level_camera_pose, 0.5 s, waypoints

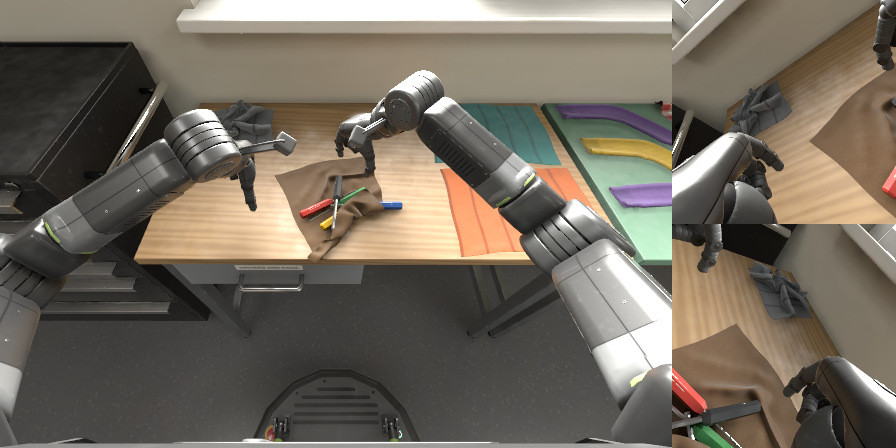R 40 473 486, -1 100 0, -67 0 75, 47, tips 15 5 123, 15 90 126, 6 44 74, -10 40 66, -21 39 60. L -169 455 399, 1 100 0, 17 0 -99, 53, tips 15 1 125, 15 -92 125, 6 -43 74, -10 -40 66, -21 -39 60. Base. Head 0 52. Camera 1337, 0 83 56, 100 0 0
R510618372499600500433500575047t500500500i500500500m500500500r500500500l500500500 L458614350501600500517500401053t500500500i500500500m500500500r500500500l500500500 B500500500 E500500

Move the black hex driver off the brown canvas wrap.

R507619370500600499417500556019t501521484i501482481l500500501 L458614350501600500517500401023t501478481i501522482 E499500
